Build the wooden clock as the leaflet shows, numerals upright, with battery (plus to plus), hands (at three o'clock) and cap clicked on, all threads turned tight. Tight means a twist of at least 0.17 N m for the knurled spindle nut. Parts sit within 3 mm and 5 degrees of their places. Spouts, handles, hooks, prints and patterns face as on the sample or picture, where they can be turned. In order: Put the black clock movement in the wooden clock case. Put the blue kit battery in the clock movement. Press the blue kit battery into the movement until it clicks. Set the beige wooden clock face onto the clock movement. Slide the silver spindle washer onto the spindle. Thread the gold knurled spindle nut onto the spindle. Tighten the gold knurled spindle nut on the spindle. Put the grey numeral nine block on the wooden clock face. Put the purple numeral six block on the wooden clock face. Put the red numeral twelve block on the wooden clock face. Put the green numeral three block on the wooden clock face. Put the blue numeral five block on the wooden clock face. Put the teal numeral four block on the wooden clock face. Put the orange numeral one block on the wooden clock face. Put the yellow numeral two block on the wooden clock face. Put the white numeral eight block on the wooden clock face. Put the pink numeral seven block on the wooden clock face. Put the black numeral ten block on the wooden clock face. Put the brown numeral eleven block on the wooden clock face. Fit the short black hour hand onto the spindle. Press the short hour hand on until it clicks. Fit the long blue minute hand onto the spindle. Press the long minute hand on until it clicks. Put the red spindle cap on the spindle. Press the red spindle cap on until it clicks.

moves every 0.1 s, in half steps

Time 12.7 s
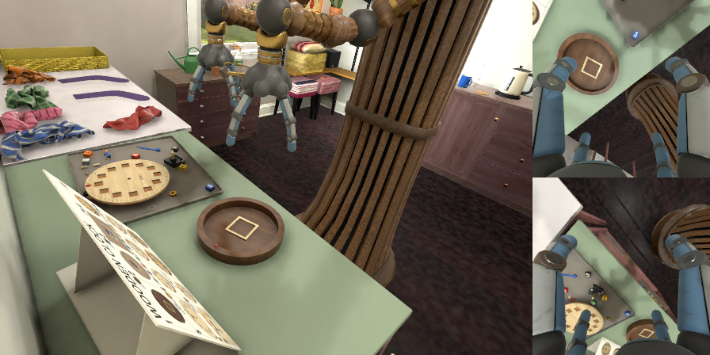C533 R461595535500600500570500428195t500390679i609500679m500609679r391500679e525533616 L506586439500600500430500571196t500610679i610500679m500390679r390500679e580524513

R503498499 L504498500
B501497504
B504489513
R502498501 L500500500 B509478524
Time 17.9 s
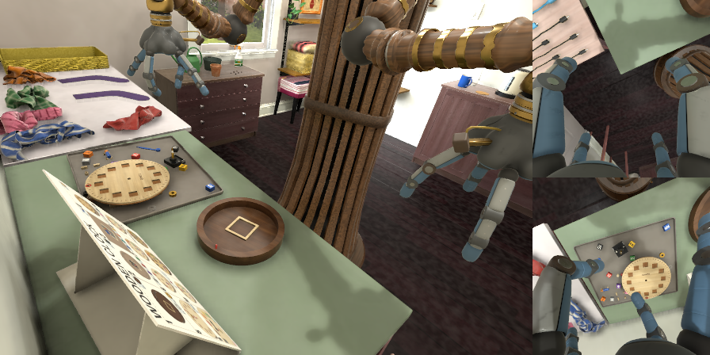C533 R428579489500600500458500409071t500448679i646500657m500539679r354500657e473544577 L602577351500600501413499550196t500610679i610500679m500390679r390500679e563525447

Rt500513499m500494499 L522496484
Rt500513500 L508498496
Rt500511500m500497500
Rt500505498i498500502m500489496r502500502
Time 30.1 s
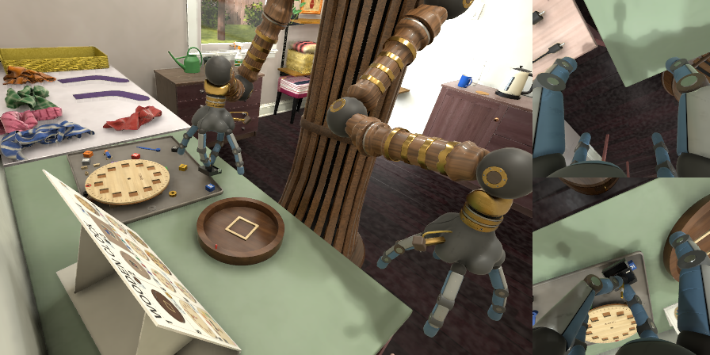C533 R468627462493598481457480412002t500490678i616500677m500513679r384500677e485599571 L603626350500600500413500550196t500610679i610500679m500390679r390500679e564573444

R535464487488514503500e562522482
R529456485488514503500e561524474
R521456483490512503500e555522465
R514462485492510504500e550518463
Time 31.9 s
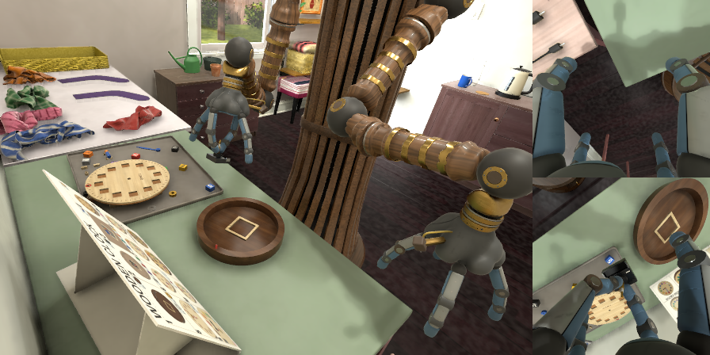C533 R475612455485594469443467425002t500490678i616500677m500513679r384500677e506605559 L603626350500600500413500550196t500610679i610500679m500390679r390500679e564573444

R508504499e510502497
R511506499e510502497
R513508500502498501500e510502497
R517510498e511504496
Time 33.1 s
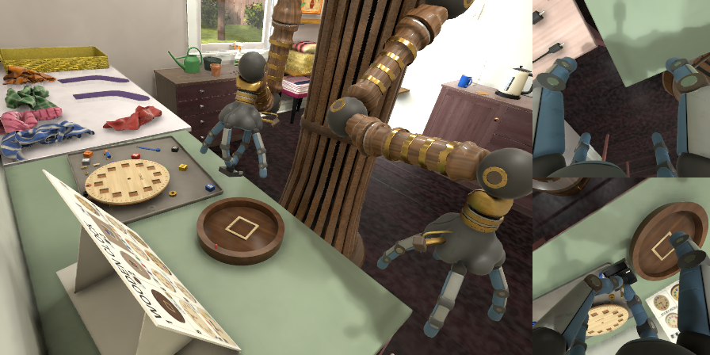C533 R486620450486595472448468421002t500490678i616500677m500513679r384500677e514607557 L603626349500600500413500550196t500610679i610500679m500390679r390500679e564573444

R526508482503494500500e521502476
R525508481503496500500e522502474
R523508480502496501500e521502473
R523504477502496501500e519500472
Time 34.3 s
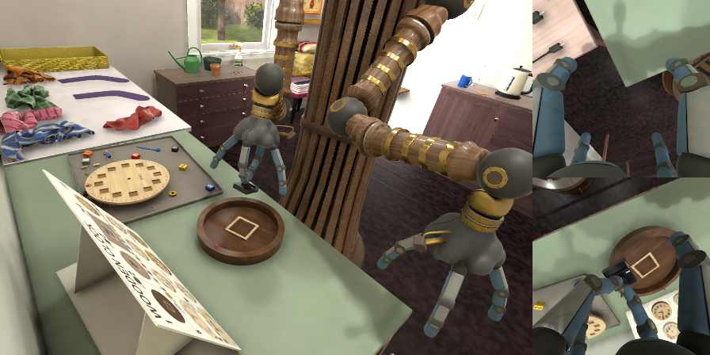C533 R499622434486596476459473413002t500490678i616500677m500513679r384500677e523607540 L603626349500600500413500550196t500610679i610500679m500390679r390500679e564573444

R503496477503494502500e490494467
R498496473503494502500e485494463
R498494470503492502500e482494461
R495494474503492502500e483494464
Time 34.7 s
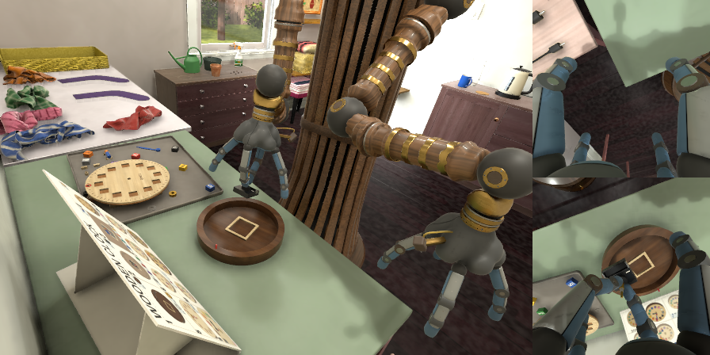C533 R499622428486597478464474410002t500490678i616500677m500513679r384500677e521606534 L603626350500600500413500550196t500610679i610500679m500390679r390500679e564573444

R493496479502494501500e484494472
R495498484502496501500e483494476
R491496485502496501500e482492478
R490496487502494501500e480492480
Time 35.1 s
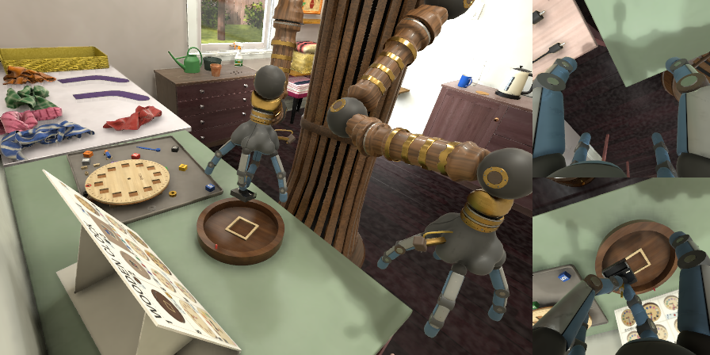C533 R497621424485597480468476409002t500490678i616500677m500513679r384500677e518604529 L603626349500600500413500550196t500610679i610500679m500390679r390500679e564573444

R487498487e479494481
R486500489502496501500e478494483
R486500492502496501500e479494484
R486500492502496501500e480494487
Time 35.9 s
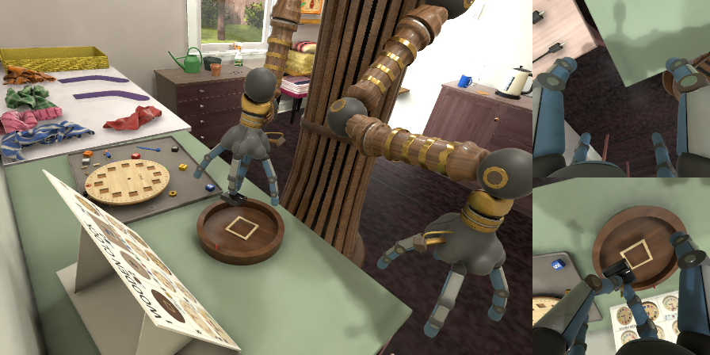C533 R490622419484597482474478406002t500490678i616500677m500513679r384500677e509603524 L603626349500600500413500550196t500610679i610500679m500390679r390500679e564573444

R486502499500496500500e481494495
R487502500e484496495
R489502501502498501500e485496496
R489502501e486496495
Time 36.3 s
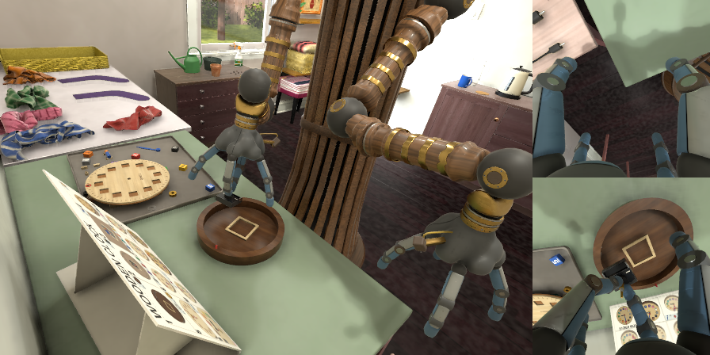C533 R487623419484597482476479405002t500490678i616500677m500513679r384500677e506602524 L603626349500600500413500550196t500610679i610500679m500390679r390500679e564573444

R489502501e487496497
R492502501500498500500e487498497
R493500502
R495500504
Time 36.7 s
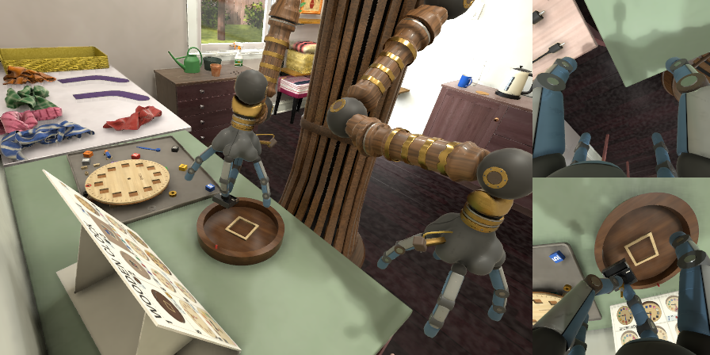C533 R485624419484597483477479405002t500490678i616500677m500513679r384500677e504602524 L603626349500600500413500550196t500610679i610500679m500390679r390500679e564573444

R495500504
R498500503502500501500
hold
hold
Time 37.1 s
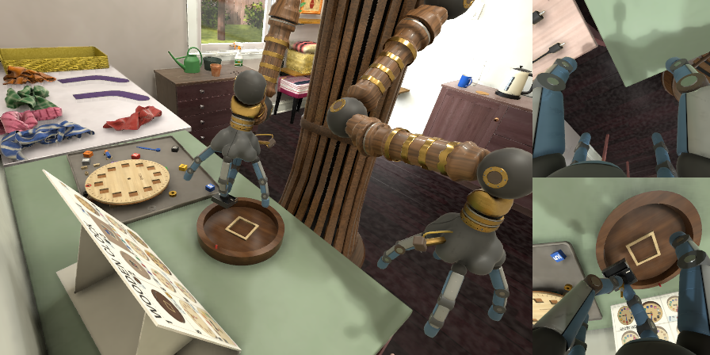C533 R485624419484597483477480405002t500490678i616500677m500513679r384500677e504602524 L603626349500600500413500550196t500610679i610500679m500390679r390500679e564573444

R502490501
R505484496
R519488485505500496500
R536500470512500494500
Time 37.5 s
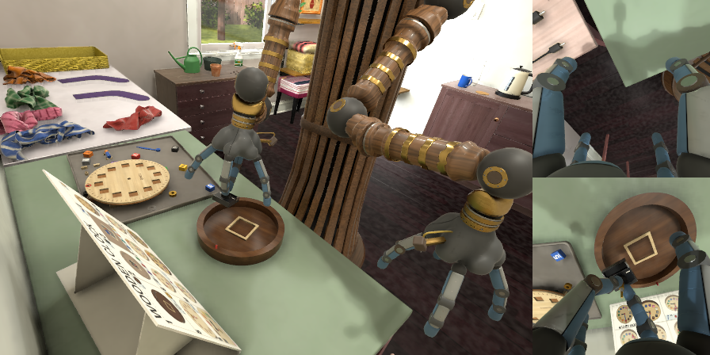C533 R487622417485598485477482405002t500490678i616500677m500513679r384500677e502600521 L603625350500600500413500550196t500610679i610500679m500390679r390500679e564573444

R551518454515500494500
R558534449516500492500
R544530463512500494500
R525518481505500496500
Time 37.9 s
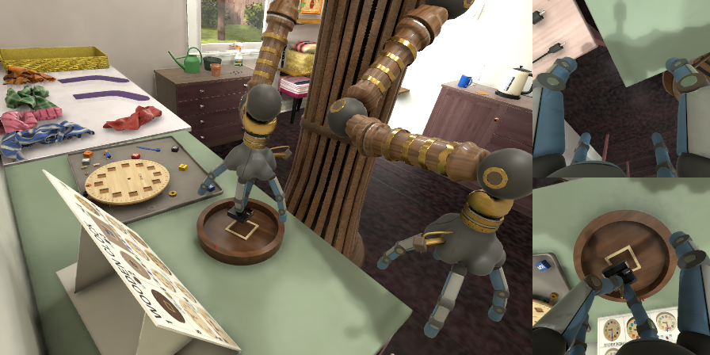C533 R497628408489599497476494403002t500490678i616500677m500513679r384500677e499595508 L603626349500600500413500550196t500610679i610500679m500390679r390500679e564573445

R509506495
R503500502500500497500
hold
hold
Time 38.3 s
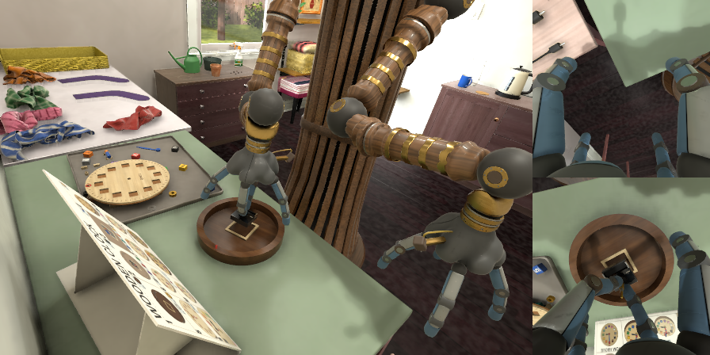C533 R499629407491600497476495403002t500490678i616500677m500513679r384500677e499594507 L603626350500600500413500550196t500610679i610500679m500390679r390500679e564573445

R499500502
hold
hold
R498498503
hold
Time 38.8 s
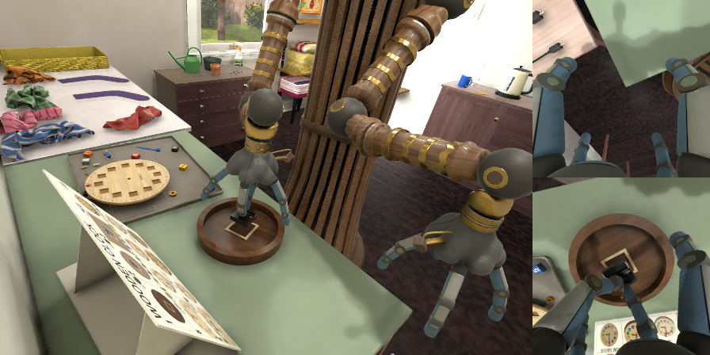C533 R498629407491600497476495403002t500490678i616500677m500513679r384500677e499594507 L603626349500600500413500550196t500610679i610500679m500390679r390500679e564573445

hold
hold
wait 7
R499506504499502502500
R498516506498504503500
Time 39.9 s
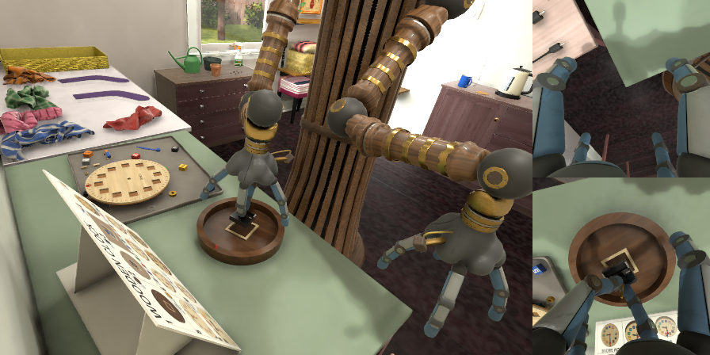C533 R498631407490599497475494403002t500490678i616500677m500513679r384500677e500595507 L603626349500600500413500550196t500610679i610500679m500390679r390500679e564573445

R499524504
R500528503e497502508
R500524503
R499516502
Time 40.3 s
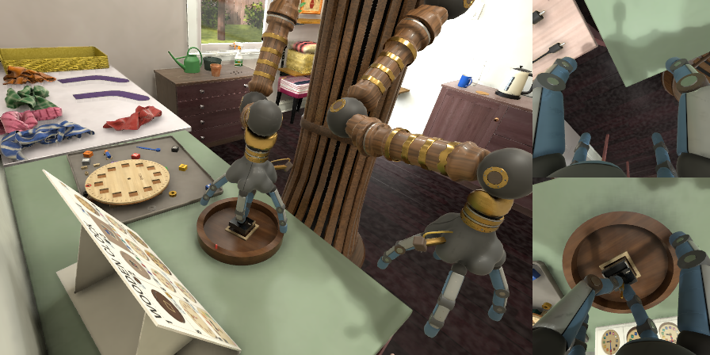C533 R498636407489599497474494404002t500490678i616500677m500513679r384500677e500596510 L603626349500600500413500550196t500610679i610500679m500390679r390500679e564573445

R499510502498500499500
hold
R503502502500500497500
R506500502
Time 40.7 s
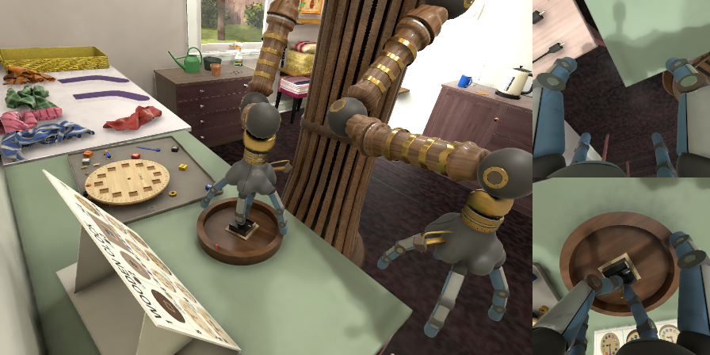C533 R498638407491600496474494404002t500490678i616500677m500513679r384500677e500596510 L603626349500600500413500550196t500610679i610500679m500390679r390500679e564573445

R505500504498500499500
R504498505
R502500504500500497500
R499502502501500496500
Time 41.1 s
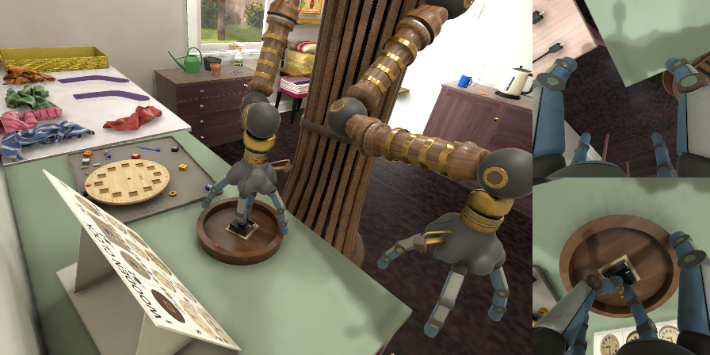C533 R499638407492600496474494404002t500490678i616500677m500513679r384500677e501596511 L603626349500600500413500550196t500610679i610500679m500390679r390500679e564573445

R496504502502500494500
R494506501503500492500
R494506501503500492500
R494504501503500492500
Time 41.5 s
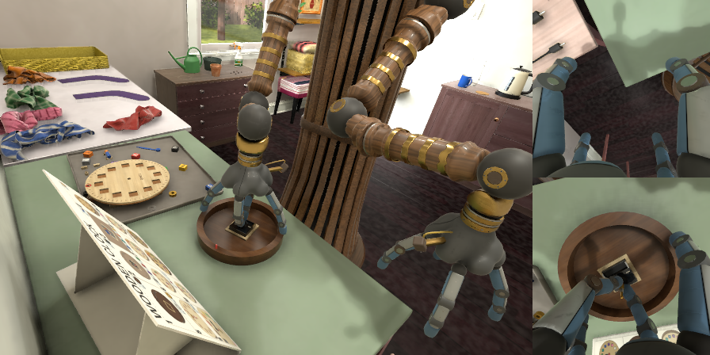C533 R498639407497600498473498404002t500490678i616500677m500513679r384500677e499596510 L603626349500600500413500550196t500610679i610500679m500390679r390500679e564573445

hold
hold
hold
R500498503t500510494m500482489
R500496503t500503498m500494497
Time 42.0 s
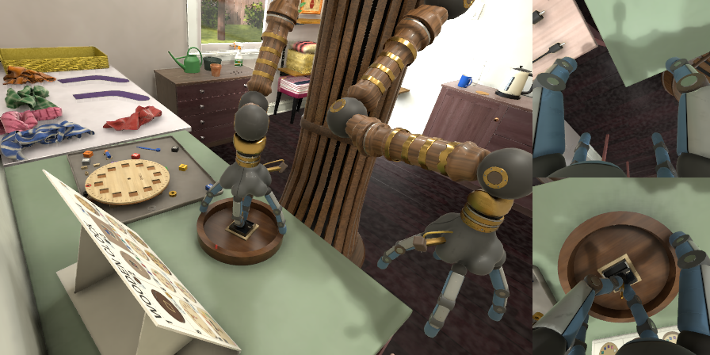C533 R498639407499600499473498404003t500490678i616500677m500513679r384500677e499595509 L603626349500600500413500550196t500610679i610500679m500390679r390500679e564573445

Rt500499500m500501500
Rt500499500
Rt500499500m500502500
Rt500498499m500502499
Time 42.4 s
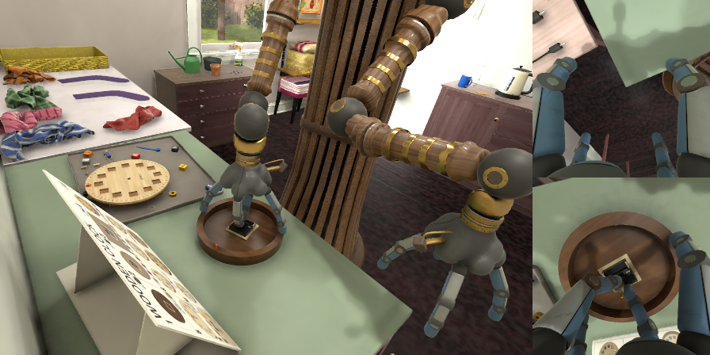C533 R498639407499600499473498404007t500488679i616500677m500515679r384500677e499595509 L603626349500600500413500550196t500610679i610500679m500390679r390500679e564573445

Rt500493499i506500497m500505499r494500497
Rt500488500i516500491m500511500r484500491
R500498500i517500490m500509501r483500490
Ri516500490m500505501r484500490
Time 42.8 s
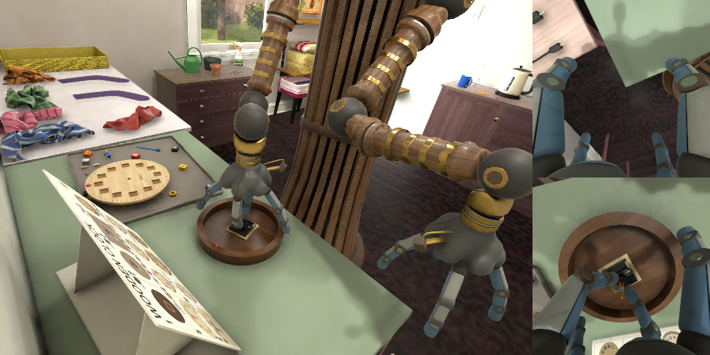C533 R498639407499600499473498404026t500477679i628500670m500523679r372500670e499595509 L603626349500600500413500550196t500610679i610500679m500390679r390500679e564573445

Rt500497500i513500491m500502500r487500491
R500492503t500493500i511500492m500506500r489500492
R500482503t500488500i509500493m500512500r491500493
R498466503t500488500m500513500
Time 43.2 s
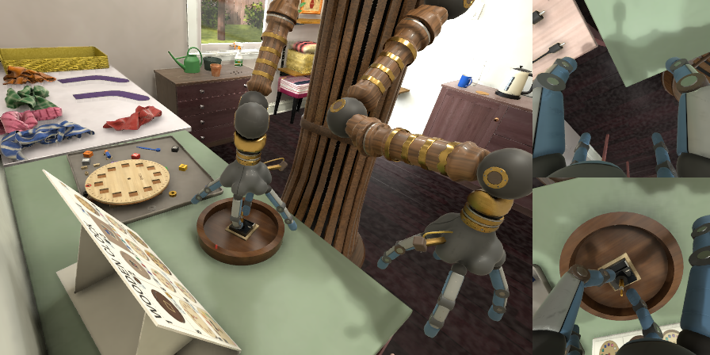C533 R498637407499600499473498404040t500469679i643500660m500529679r357500660e499595509 L603626349500600500413500550196t500610679i610500679m500390679r390500679e564573445

R495454506
R481458515500496500500
R462472526500492500500i501500499r499500499e477498510
R449486536500490500500e462498523
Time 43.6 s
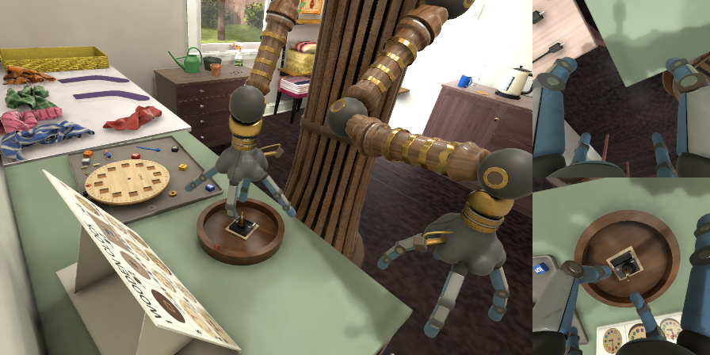C533 R493629410498600498476498403057t500462679i645500658m500538679r355500658e496595509 L603626349500600500413500550196t500610679i610500679m500390679r390500679e564573445

R440494542501488498500e452498529
R438498543501488498500e453496532
R432500546500488500500e453496537
R421500553502486501500e455496541
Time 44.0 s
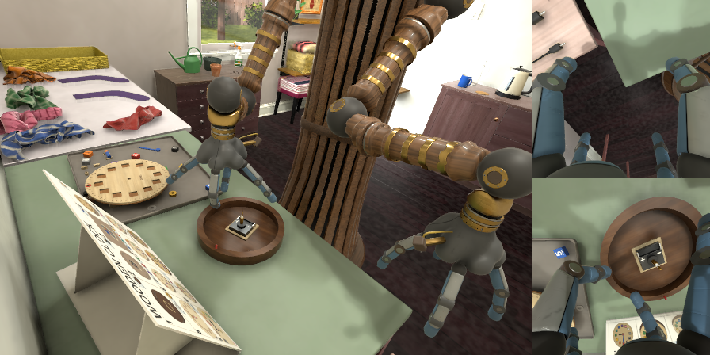C533 R479628419499600498486498401057t500462679i646500657m500538679r354500657e486595518 L603626349500600500413500550196t500610679i610500679m500390679r390500679e564573444

R416498559503484500500e457498542
R404498565501482498500e459496546
R392498570500480500500e461496550
R388498575502478501500e465494549
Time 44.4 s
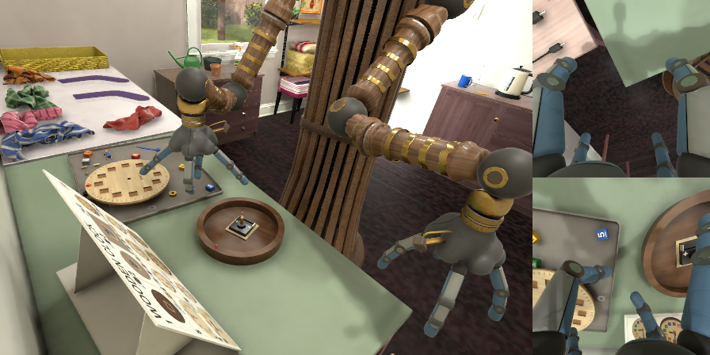C533 R457628433499600498500498400057t500462679i646500657m500539679r354500657e478595530 L603626349500600500413500550196t500610679i610500679m500390679r390500679e564573444

R388498575503478500500
R388498575503478500500
R388498575502478501500
R388498575502480501500
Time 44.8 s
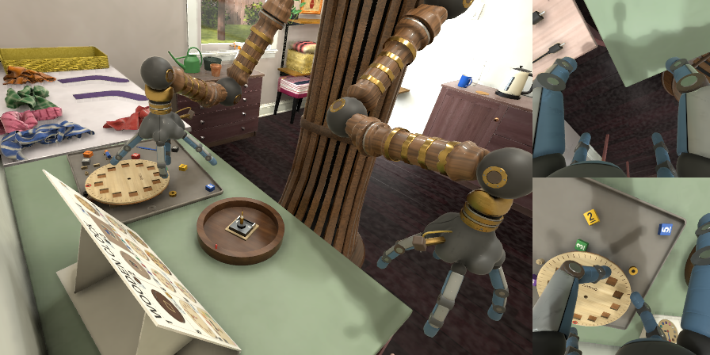C533 R432629450500600499518499402057t500462679i646500657m500539679r354500657e472594541 L603626350500600500413500550196t500610679i610500679m500390679r390500679e564573444

R388498575502480501500e452478542
R388498575502478501500e450472542
R388498575502478501500e450470537
R389502574499480502500e452470536
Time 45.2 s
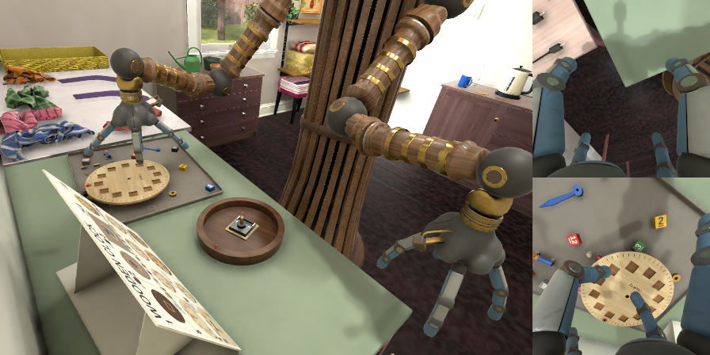C533 R406629467501600499535499406057t500462679i646500657m500539679r354500657e462588550 L603625350500600500413500550196t500610679i610500679m500390679r390500679e564573444

R389508574499480502500
R391518575502478501500
R393524572500480503500
R408524563500484503500
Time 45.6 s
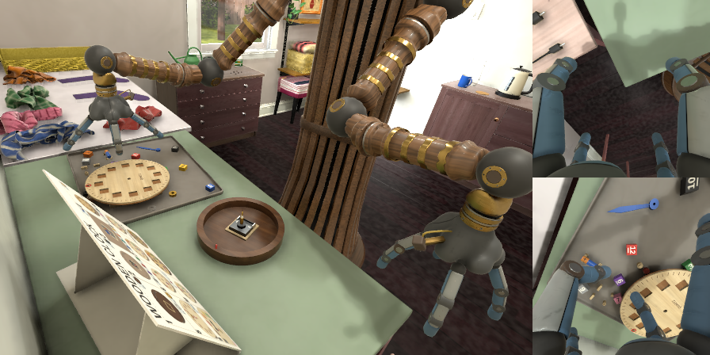C533 R381633484501600499550499413057t500462679i646500657m500539679r354500657e452581558 L603625350500600500413500550196t500610679i610500679m500390679r390500679e564573444

R428520550500486503500
R455512531500490503500
R481504515
R496502505
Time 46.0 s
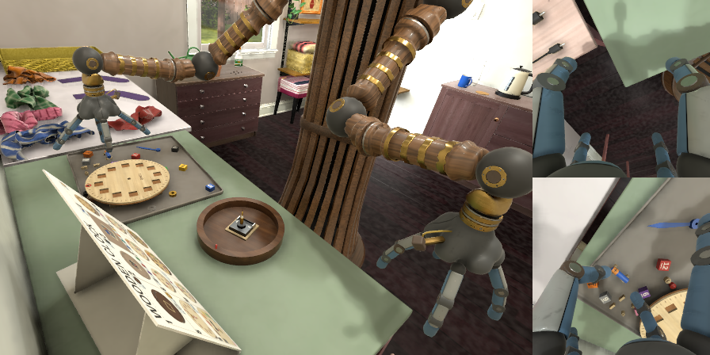C533 R369637492501600500557499417057t500462679i646500657m500539679r354500657e447577560 L603625350500600500413500550196t500610679i610500679m500390679r390500679e564573444

hold
hold
R503496500
hold
hold
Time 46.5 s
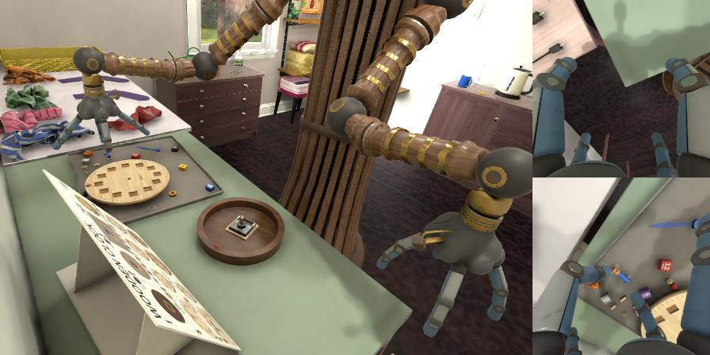C533 R369637492500600500556500417057t500462679i646500657m500539679r354500657e448577560 L603625350500600500413500550196t500610679i610500679m500390679r390500679e564573444

R506496499
hold
hold
R503498500
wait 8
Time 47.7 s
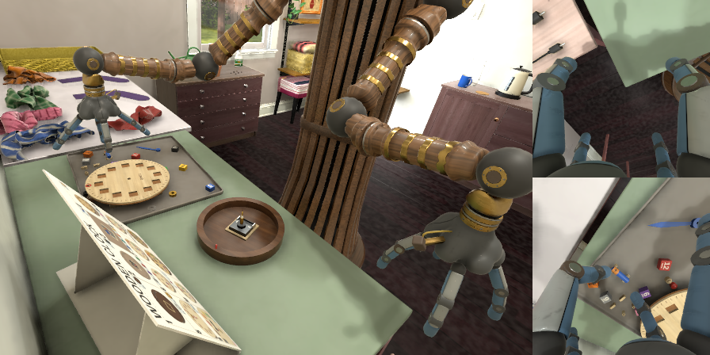C533 R369637491500600500556500417057t500462679i646500657m500539679r354500657e448577560 L603625350500600500413500550196t500610679i610500679m500390679r390500679e564573444

R503502502500498500500
R502508504500496500500
R501516506500496500500
R500524503
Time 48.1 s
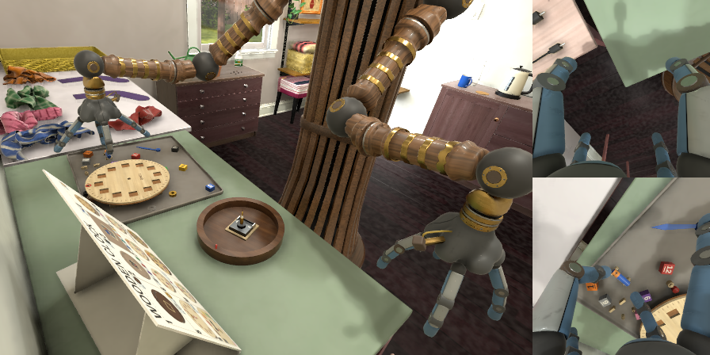C533 R369640492501600500558500419057t500462679i646500657m500539679r354500657e448577560 L603625350500600500413500550196t500610679i610500679m500390679r390500679e564573444

R502526501e498498499
R504522501
R503514502
R502510501
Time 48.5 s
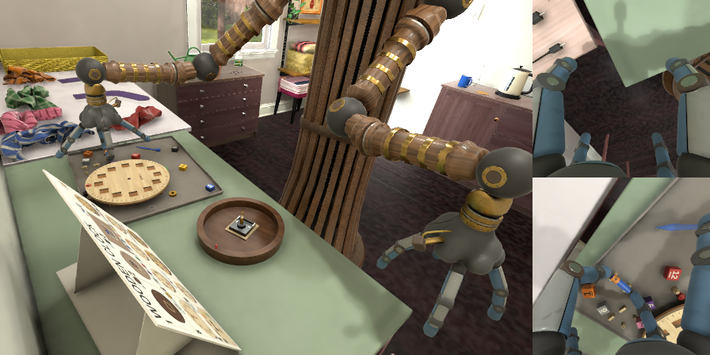C533 R369645492501600500558500419057t500462679i646500657m500539679r354500657e448578560 L603625350500600500413500550196t500610679i610500679m500390679r390500679e564573444

hold
hold
hold
R504498501t500504500m500495500
hold
